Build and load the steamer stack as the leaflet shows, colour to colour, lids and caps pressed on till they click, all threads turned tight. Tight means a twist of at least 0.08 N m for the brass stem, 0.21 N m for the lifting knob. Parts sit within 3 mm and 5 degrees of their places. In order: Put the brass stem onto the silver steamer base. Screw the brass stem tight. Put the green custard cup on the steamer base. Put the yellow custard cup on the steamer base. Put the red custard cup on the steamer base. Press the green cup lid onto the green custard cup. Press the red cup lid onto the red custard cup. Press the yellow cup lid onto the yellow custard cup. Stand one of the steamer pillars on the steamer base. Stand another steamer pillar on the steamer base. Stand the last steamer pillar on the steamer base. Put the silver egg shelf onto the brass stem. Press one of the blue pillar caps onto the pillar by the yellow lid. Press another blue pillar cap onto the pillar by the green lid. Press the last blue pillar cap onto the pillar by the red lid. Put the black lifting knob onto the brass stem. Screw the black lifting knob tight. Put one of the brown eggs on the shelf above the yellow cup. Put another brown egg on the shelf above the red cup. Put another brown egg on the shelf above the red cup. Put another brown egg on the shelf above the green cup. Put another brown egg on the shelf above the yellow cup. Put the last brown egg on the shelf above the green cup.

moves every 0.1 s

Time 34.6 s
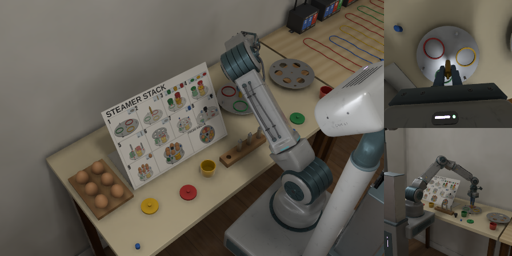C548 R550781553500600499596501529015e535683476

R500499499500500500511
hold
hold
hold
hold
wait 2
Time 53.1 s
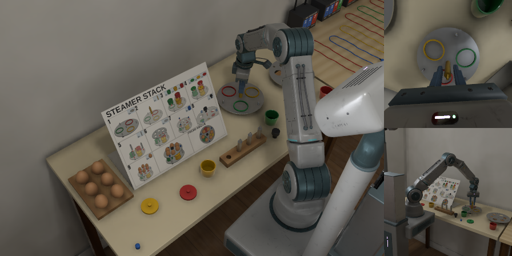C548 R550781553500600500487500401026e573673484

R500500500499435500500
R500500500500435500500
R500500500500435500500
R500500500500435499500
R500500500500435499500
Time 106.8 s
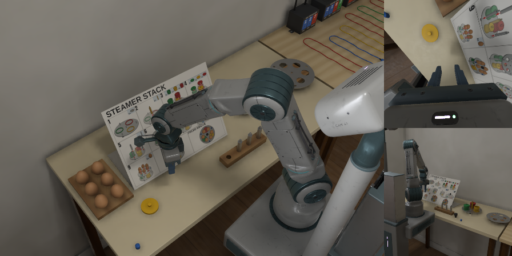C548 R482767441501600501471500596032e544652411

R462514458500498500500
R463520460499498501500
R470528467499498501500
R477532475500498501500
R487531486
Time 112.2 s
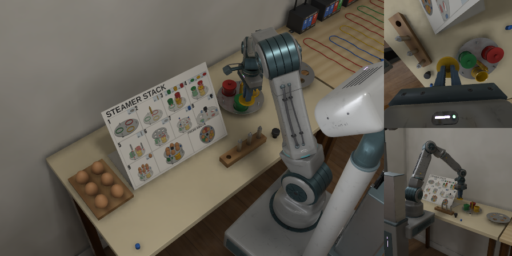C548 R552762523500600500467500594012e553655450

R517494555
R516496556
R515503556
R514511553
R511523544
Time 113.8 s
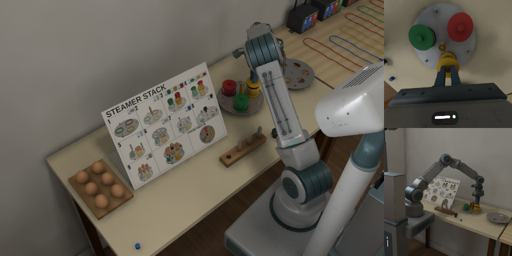C548 R562776560500600500467500594012e551678482

R500512500
R500509500
R500507500
R500506500
R500507500
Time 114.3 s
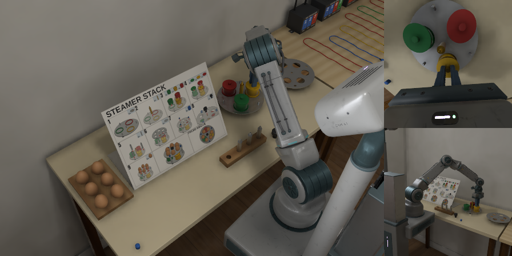C548 R561781560500600500467500594012e551680484

R500508500
R500511500
R500513500
R500515500
R500515500
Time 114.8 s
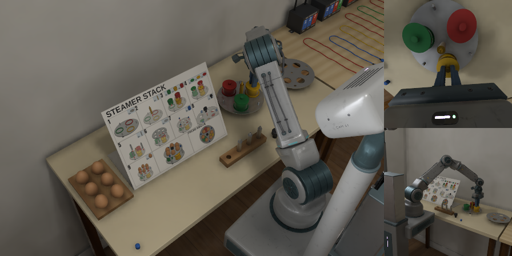C548 R562781560500600501467499594012e551680484

hold
hold
R500507500
R500502500500500500500
R500501500
R500500500500500500516
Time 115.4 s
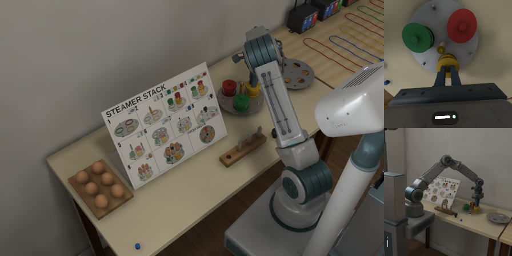C548 R562781560500600500466499594012e551680483

Re496502500
hold
hold
hold
hold
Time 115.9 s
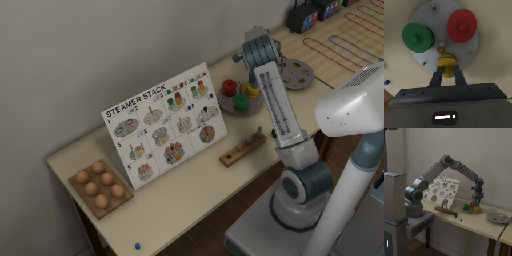C548 R562781560500600500467500594028e550681483

hold
R500496500
R500490498
R500484490
R500481479
R500482464
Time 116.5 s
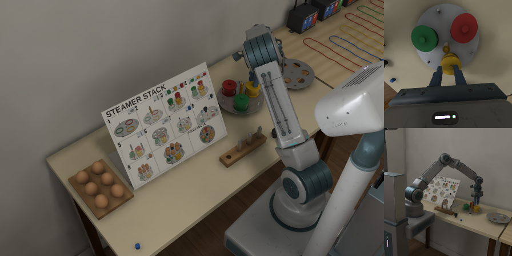C548 R562776556500600500466500594028e550676479

R500485452500500500506
R501488444
R501489442
R500490442
R500491442
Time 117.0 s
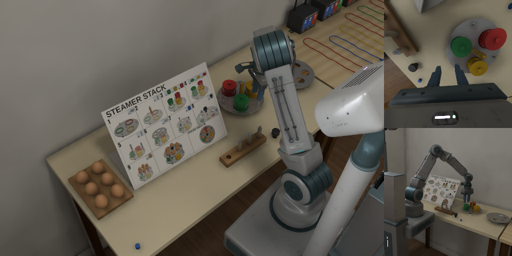C548 R562770530500600501466499594034e553659459

R500491442
R500493442499501500500
R500497446
R500502452
R500507466
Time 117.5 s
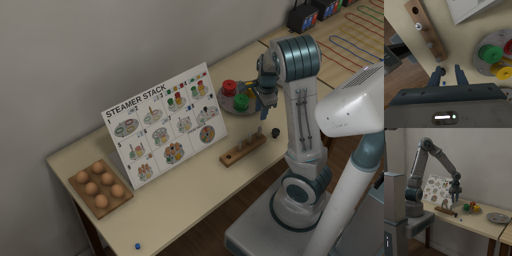C548 R562767502500600501467499594034e564648438

R500511480
R500509492
hold
hold
hold
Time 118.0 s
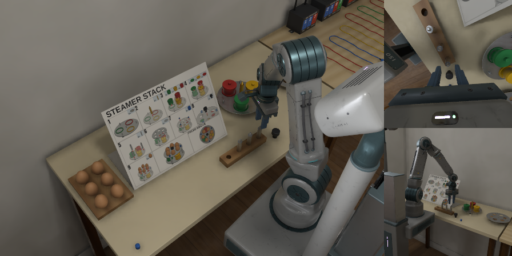C548 R563770497500600500467500594034e565648436

hold
hold
R500509500
R500518499
R500525500
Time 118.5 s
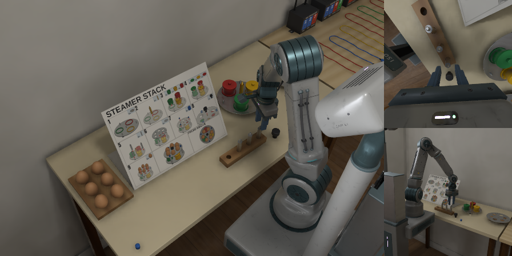C548 R563774497500600500467500594034e563649439

R500526500
R500522500
R500516500
R500508500
hold
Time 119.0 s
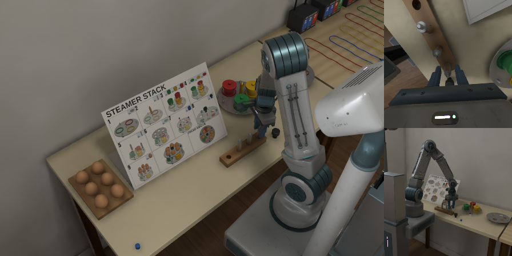C548 R563783497500600500467500594034e557652446

hold
R500500500500500500466
hold
hold
hold
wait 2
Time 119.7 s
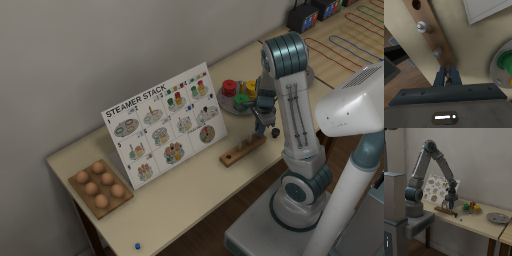C548 R563783497500600500467500594015e557652446

R500494500
R500488500
R500481500
R500478502
R501478512
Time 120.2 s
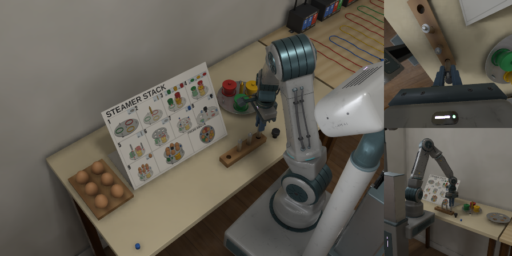C548 R562776497500600500467500594015e561650441

R503480524
R504486537
R505491546
R505495550
R505496551
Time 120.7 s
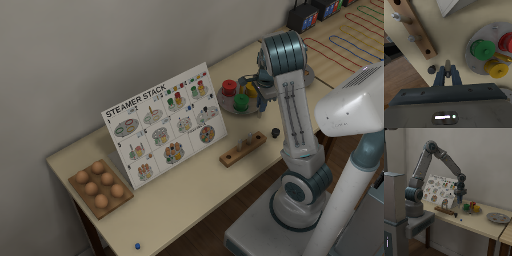C548 R564770518500600499467501594015e557654449

R505498551
R506499550
R505503545500499500500
R504507538
R502511525
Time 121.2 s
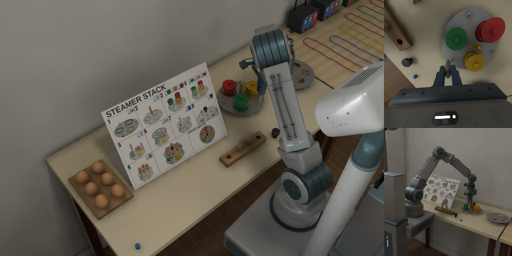C548 R566772540500600499466501594015e553664467

R501512514
R501507505
hold
R500500500
hold
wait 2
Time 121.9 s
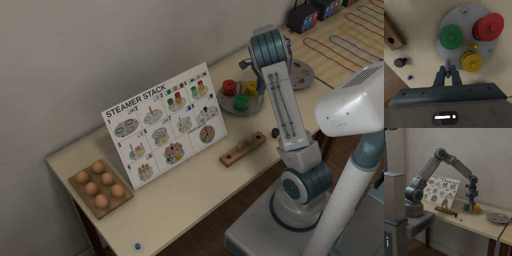C548 R566774542500600500466500594015e553667471

R501501500
R501503500
R501505500
R500505500
R500505500
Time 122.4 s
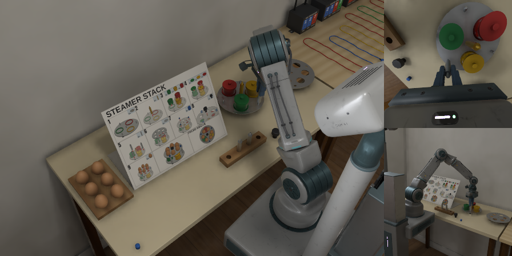C548 R567776542500600500466500594015e553668471

R500505500
R500505500
R500504500
R500504500
R500505500
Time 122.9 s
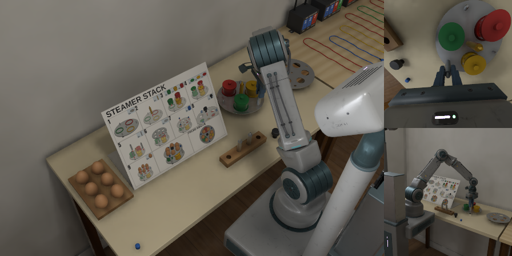C548 R567779542500600500466500594015e552669473

R500505500
R500505500
R500505500
R500504500
R500500500
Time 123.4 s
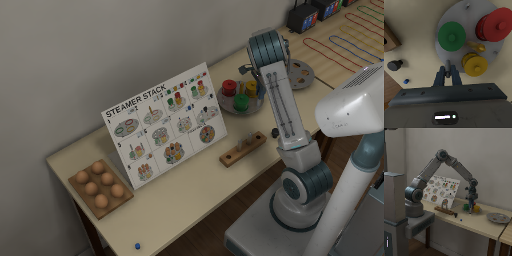C548 R567781542500600500466500594015e552670473

hold
hold
hold
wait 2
R500500500500500500515
hold
